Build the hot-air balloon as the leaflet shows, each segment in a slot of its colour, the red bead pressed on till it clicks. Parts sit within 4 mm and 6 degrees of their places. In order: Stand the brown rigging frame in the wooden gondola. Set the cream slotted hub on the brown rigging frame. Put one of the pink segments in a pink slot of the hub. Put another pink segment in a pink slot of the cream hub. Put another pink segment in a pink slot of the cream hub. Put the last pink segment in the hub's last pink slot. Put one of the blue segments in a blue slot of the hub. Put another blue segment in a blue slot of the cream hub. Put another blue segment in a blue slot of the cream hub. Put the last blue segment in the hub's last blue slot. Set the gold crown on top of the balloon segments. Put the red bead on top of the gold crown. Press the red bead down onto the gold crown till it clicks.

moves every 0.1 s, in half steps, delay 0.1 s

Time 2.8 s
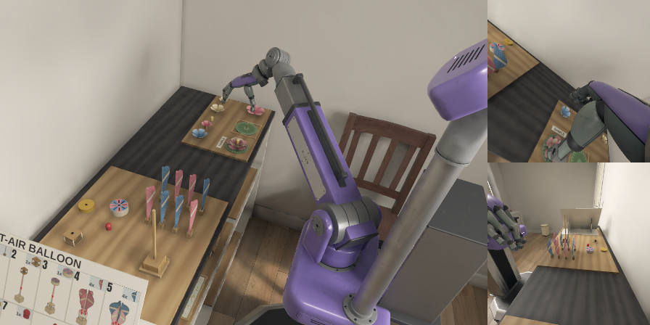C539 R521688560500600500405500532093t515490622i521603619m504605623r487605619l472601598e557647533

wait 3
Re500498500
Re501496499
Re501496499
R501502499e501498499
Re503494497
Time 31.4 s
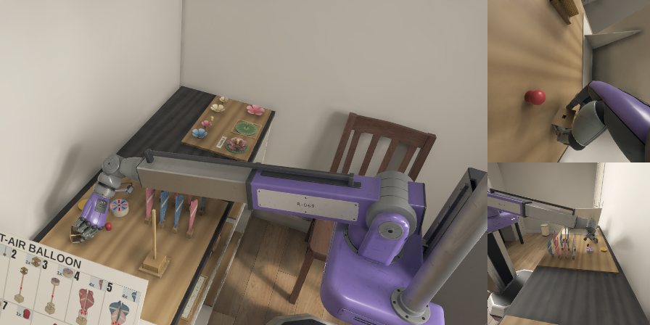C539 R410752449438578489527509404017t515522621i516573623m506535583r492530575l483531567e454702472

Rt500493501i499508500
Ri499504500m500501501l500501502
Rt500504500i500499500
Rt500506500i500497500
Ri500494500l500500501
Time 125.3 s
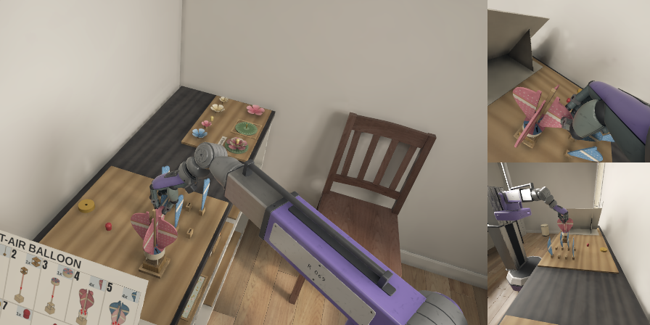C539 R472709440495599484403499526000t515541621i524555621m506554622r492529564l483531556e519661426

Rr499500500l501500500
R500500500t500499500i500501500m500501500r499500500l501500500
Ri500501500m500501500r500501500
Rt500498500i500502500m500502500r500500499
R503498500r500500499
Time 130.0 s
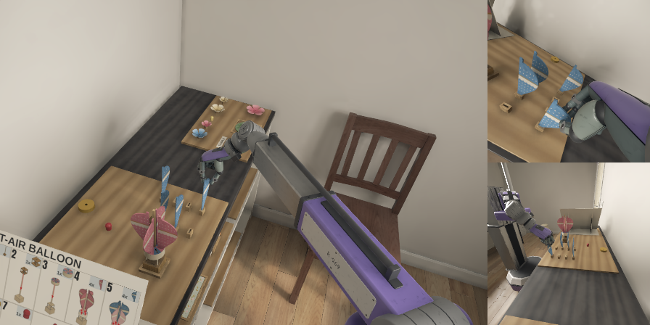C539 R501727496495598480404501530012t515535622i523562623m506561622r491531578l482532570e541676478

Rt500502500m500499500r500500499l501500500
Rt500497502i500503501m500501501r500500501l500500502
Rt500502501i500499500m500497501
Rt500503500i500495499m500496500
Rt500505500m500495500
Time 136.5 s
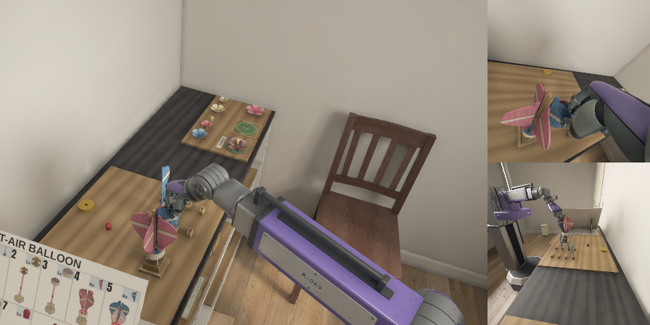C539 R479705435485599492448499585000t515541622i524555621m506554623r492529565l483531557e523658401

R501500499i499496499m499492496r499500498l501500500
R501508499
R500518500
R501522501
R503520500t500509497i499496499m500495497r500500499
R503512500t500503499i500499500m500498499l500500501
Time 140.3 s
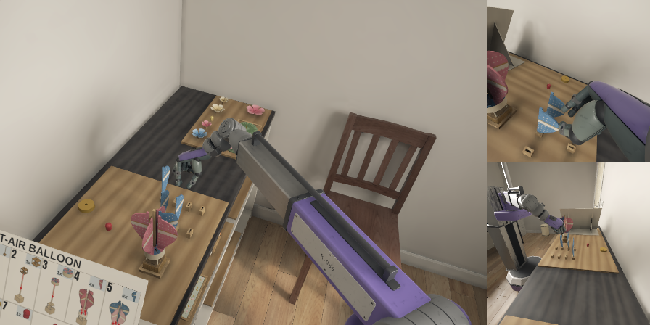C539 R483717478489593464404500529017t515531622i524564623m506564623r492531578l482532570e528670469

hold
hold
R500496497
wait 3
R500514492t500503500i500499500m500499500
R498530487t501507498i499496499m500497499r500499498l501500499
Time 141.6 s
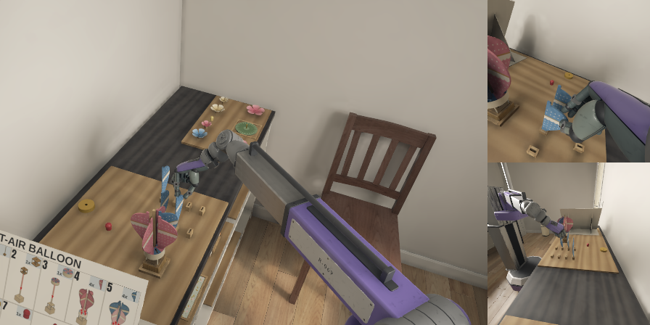C539 R482726474489593465404500529010t515536621i524560622m506561623r491531578l482532570e527678465

R500504497i500501500r500500501
hold
Rt500501500i500501500m500499500
Rt500505500i500498500m500495500
hold
Rm500495500
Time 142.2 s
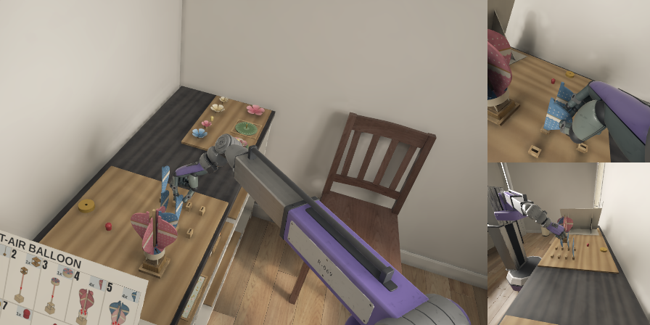C539 R481728473489593465404500529010t515535622i524561622m507560623r492531579l482532571e527680464

R501498499t500503500i500497499m500495500
Rt500503500i500496499m500495500
Rt500501500m499500500
Rt500499500i500502501
Ri500502501
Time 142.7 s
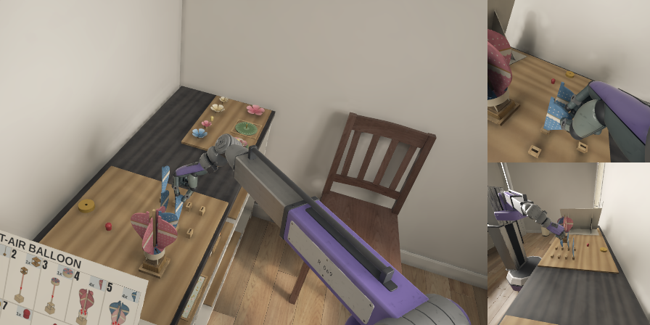C539 R482728473489593465404500529001t515539622i524556621m507554623r492531579l482532571e527680464

Ri500499500
Ri500496499
Ri500496499
Ri500496499
Rt500505499i500499500m500497499r500500498l500500499
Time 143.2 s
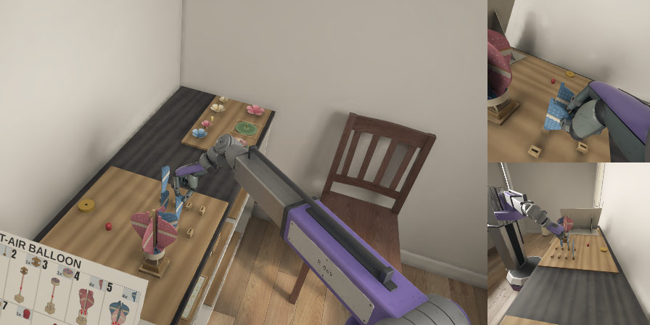C539 R482728473489593465404500529002t515538622i524555621m506555623r492531579l482532571e527680464

Rt501510497i499497499m500495498r500499496l501500498
Rt501513495i499496499m500494497l502499496
Ri498495498r500499496
Ri499494498m500494497r500499496l502499496
Rr500499496l501499496
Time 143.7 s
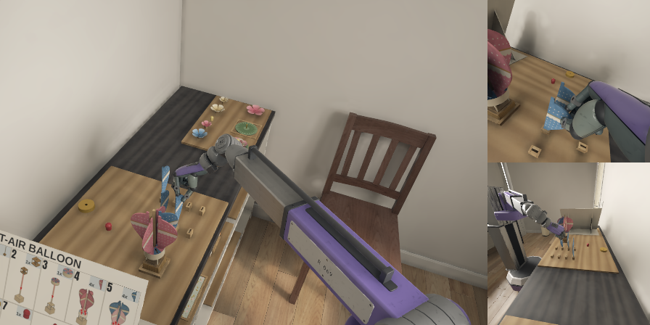C539 R482728473489593465404500529000t515540621i524554621m506554622r492531575l483531567e527680464

Ri499494498r500499496l501499496
Rr500499496l501499496
R501496499r500499496l501500497
R501484499r500499496
R501470499r500499496l500501498
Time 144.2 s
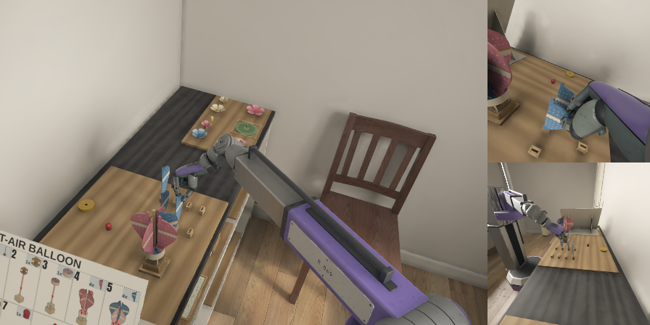C539 R482728473489593465404500529000t515540621i524554621m507554622r492529570l484529561e527679464

R501460501
R501456501r500500496l500501499
R501458501
R501464499r500500497l500501499
R501478499
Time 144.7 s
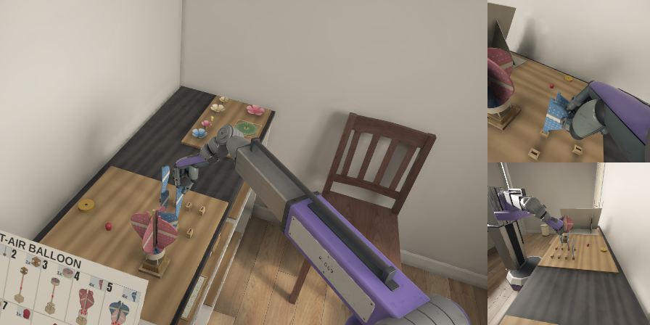C539 R482718474489593465404500529000t515540621i524554621m507554622r492528566l483531558e527671465

hold
Rt502511496r499501498
hold
R501498499500502500500
R504494496501512499500
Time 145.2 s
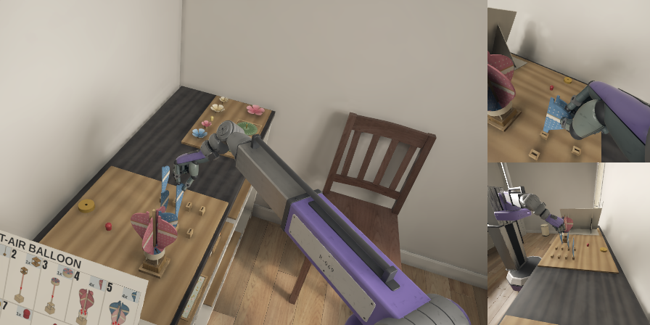C539 R482716474489593465404500529000t515540622i524554621m507554622r492529564l483531557e527669465

R506492491501524496500
R508486483503538494500
R511482477503548494500
R514476469504550496500
R517470463504552496500
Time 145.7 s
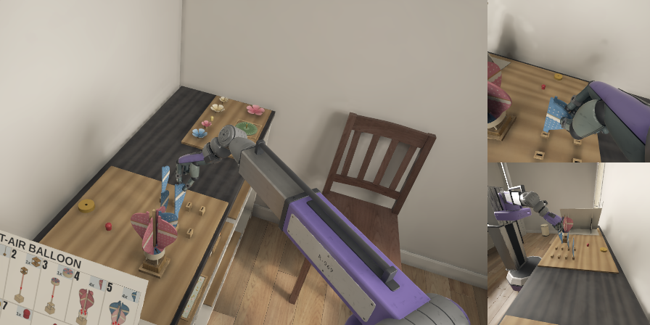C539 R483714471484594469415503552000t515540622i524554621m507554622r492529564l483531557e529666454

R519466457504552493500
R521462453504552493500
R521460450503552494500
R522458446503552494500
R522460443501552493500
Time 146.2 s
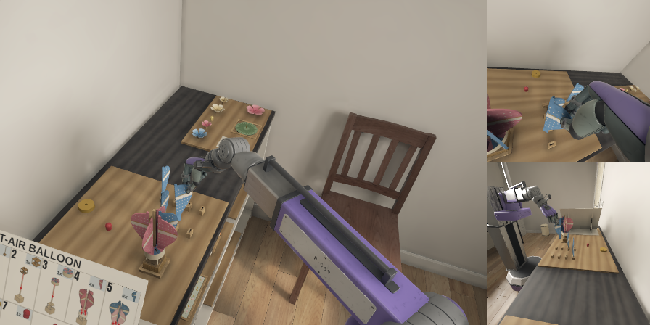C539 R487705461477596481448504585000t515540622i524554621m507554622r492529564l483531557e532658428

R522458440500552492500
R521458436500552492500
R518460436501552493500
R516462432501552493500
R515464428500552492500
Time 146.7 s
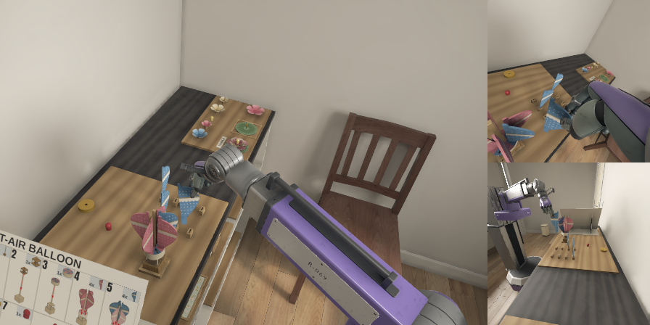C539 R493694446477597494493505600000t515540622i524554621m507554622r492529564l483531557e528649404

R512468422499552493500
R506472417500554494500
R496482410501552496500
R485494407503552497500
R471510410504552501500
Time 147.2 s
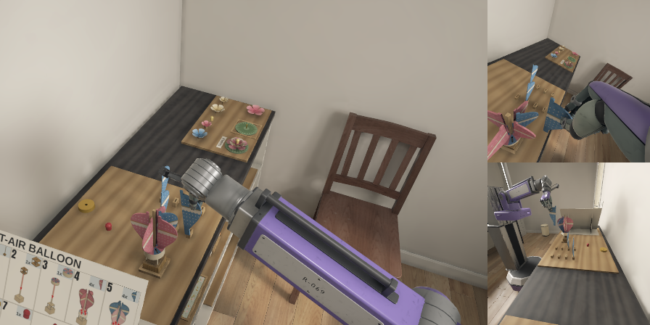C539 R495687425480598506539502592000t515540622i524554621m507554622r492529564l483531557e519643383

R458526420506552506500
R446542447507550507500
R438552475509548508500
R438556509510546507500
R447550534509542506500
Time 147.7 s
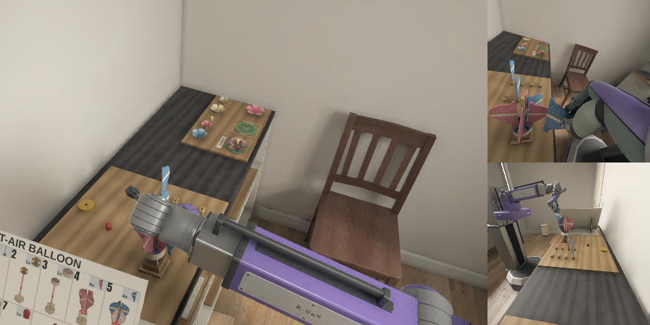C539 R484694409481596522576500565000t515540622i524554621m507554622r492529564l483531557e498650369

R462536541504526504500
R478524534500510503500
R493510518
R499502507
hold
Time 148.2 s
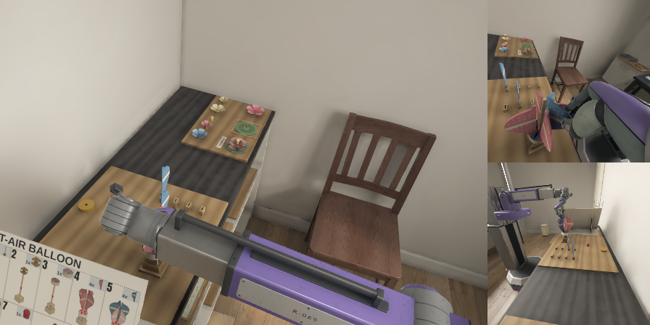C539 R475703417484594530587500548000t515540622i524554621m507554622r492529564l483531557e484658377

hold
hold
hold
R503498503
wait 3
R503500500
R501504499
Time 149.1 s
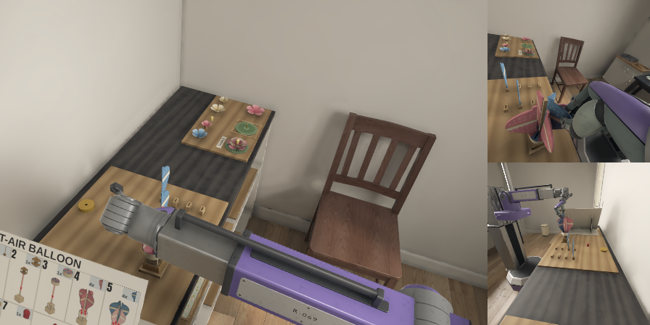C539 R475703418483594530587500549000t515540622i524554621m507554622r492529564l483531557e484658377

R501506499
R501506499
R503506500
R503506500i499496499
R501504501
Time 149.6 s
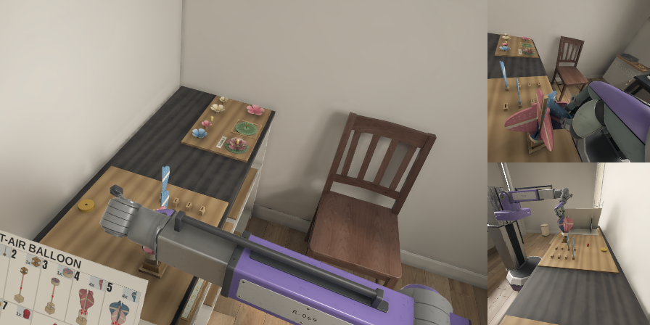C539 R475705417483594530587500549000t515540622i524554621m507554622r492529564l483531557e484659377

hold
hold
hold
hold
R503506500
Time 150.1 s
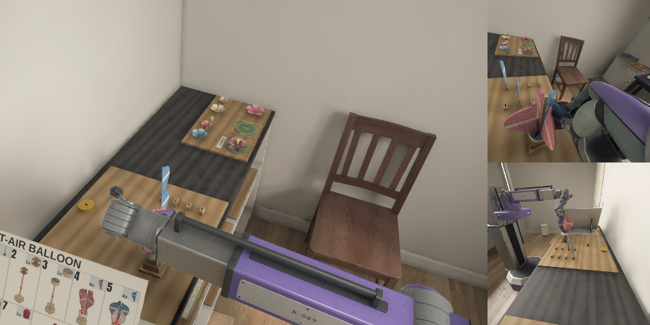C539 R474705417483594530587500549000t516540622i524554621m507554622r492529564l483531557e484660377

R503516500
R501520501
R501518501t501508497i499496499m499495498r500500499
R503512500t500503499i500499499m500498499
Rt500499500i500501500m500501500r499500500
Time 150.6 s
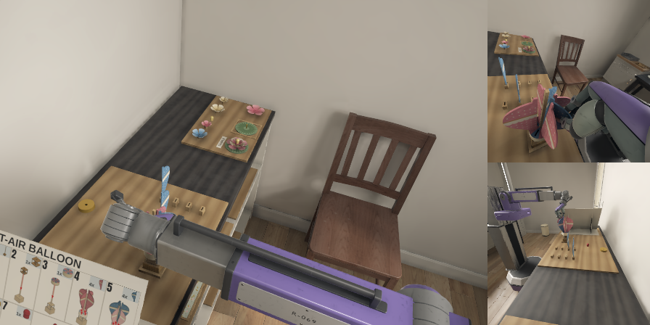C539 R474709417483594530587500549000t516540622i524554621m507554622r492529564l483531557e484663377

Rr499500500
Rt500499500i500501500m500501500r500500499
Ri500501501m500501500r500500499
R501498501t500497500i500503501m500503500
Rt500495500i500506501m500505500r500500503l500500504
Rt500496500m500505500r500501506
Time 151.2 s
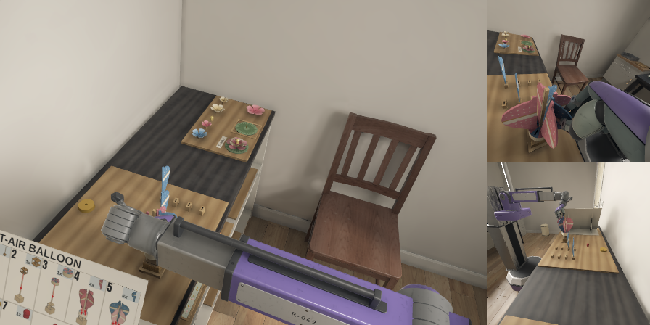C539 R475710417483594530587500549003t515538622i524556622m507556623r492529564l482531557e484664377

Rl500500509
Rl501499507
Rm499501500r500501503l500501507
Rr500501503l500502506
Rr499501503l500502504
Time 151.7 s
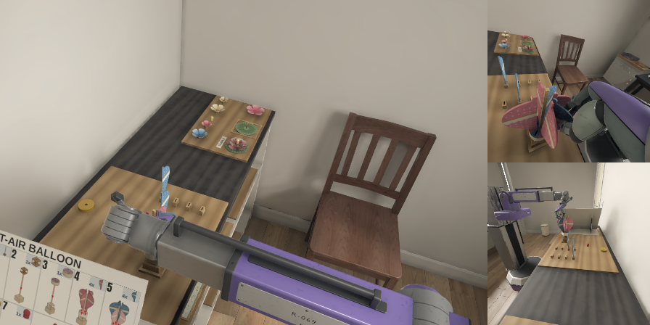C539 R475710417483594530587500549012t515534622i524561623m507561623r492530572l482530565e484663377

Rr499501503
Rr499500502l500501502
Rr500500502
R503496500l501500501
R506480494r500500501l501500501
R508464489t500498500i500502500m500502500
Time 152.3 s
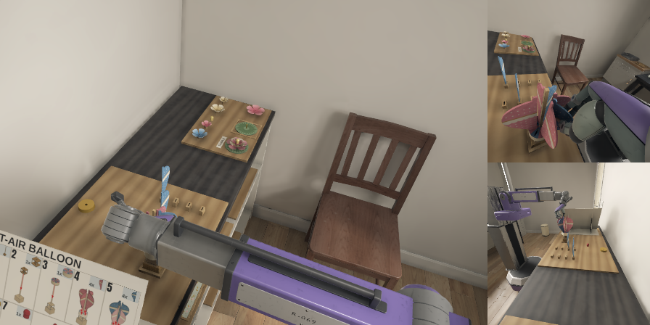C539 R475709417483594530587500549013t515534622i524561623m506562623r491531577l481532570e484663377

R510456487501492501500t500497500i500503500
R510458484500482503500
R511460480499470504500
R511462477499458507500
R511462474499452507500
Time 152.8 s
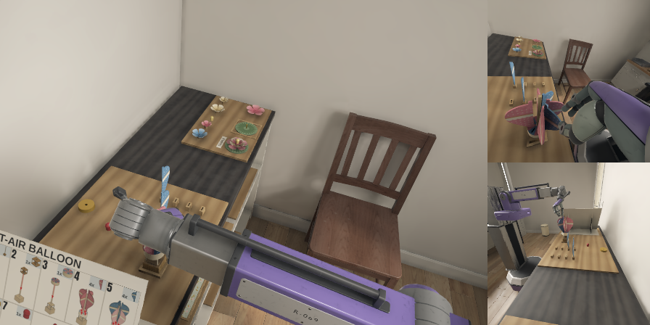C539 R476699413477594526579502562018t515531622i524564623m506564623r491531578l481532571e491655372

R511462474500452506500
R510472482500462506500
R507484490499472504500
R504494496500486503500
R503496500
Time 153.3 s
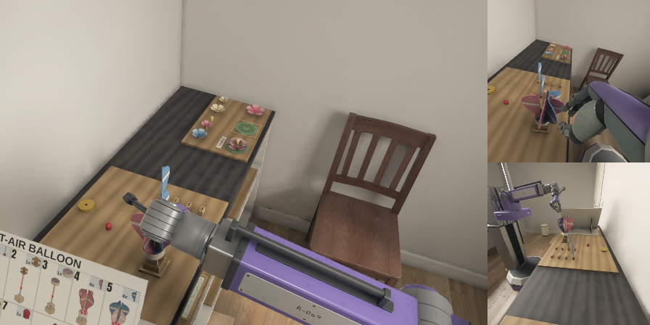C539 R478692407466593516553506585018t515531622i524564623m506564623r491531578l481532571e506649366

hold
R501498501500500500500
hold
B501495500
R501500501 B504486500
B507474500
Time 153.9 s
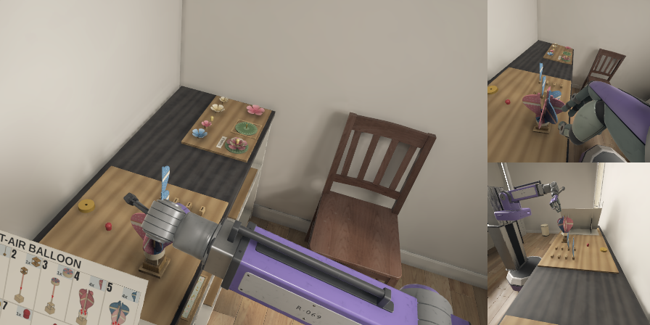C539 R478692407465592516552505585018t515531622i524564623m506564623r491531578l481532571e508649367

B509464500
B511456500
B513449499
B515443499
B516437500
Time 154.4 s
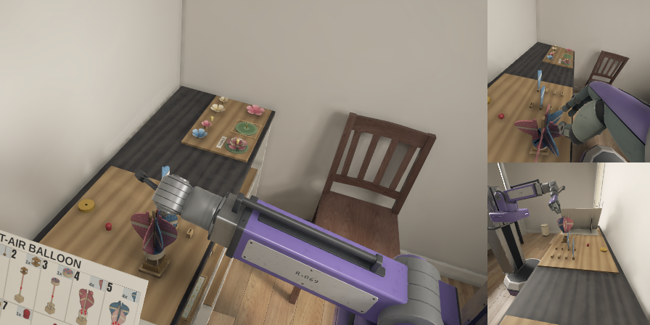C539 R480692428465592516553505585018t515531622i524564623m506564623r491531578l481532571e509649387

B517434500
B517433500
B516434499
B516435499
B516438500
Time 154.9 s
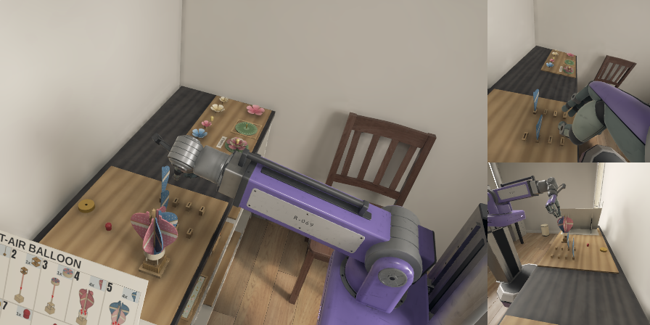C539 R482692464465592516553505585018t515531622i524564623m506564623r491531578l481532571e512649422

B514445500
B512453500
B510461500
B508470500
B505478499
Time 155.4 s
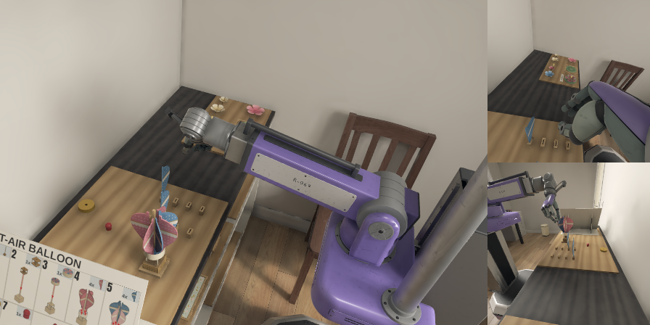C539 R485692493465592516553506585018t515531622i524564623m506564623r491531578l481532571e514649451

B502489499
hold
hold
hold
hold
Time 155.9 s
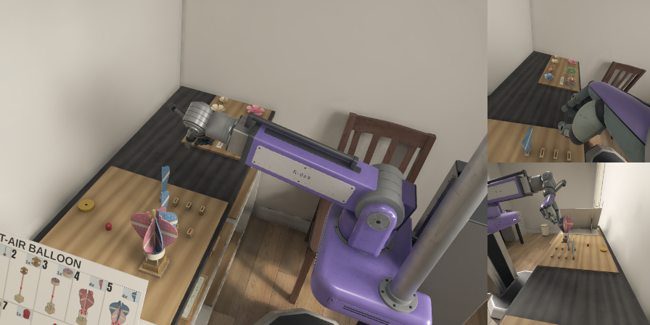C539 R485692499465592516553505585018t515531622i524564623m506564623r491531578l481532571e515649457

R497502503501488496500
R493506504503476491500
R487514507506464489500
R482522507507456487500
R476526507508452486500
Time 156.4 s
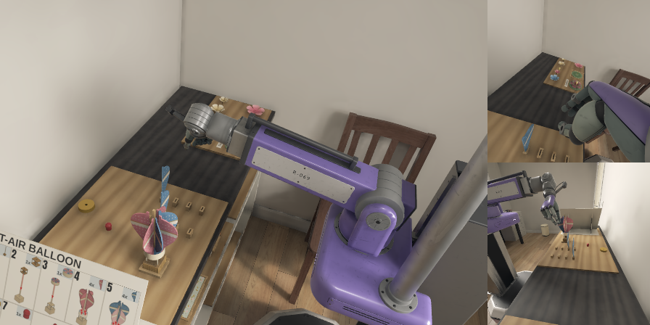C539 R484693499468594513540501592018t515531622i524564623m506564623r491531578l481532571e516650458

R473526507508450486500
R475526509506450486500
R477524509506450486500
R476524507507450487500
R477526506508450486500
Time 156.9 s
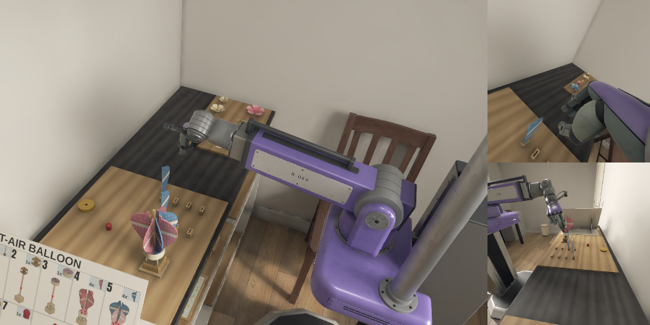C539 R477701501477597506496493600018t515531622i524564623m506564623r491531578l481532571e517656461

R477524506508450486500
R479522507507452484500
R480522506506452486500
R480522506507452487500
R482520504508450486500
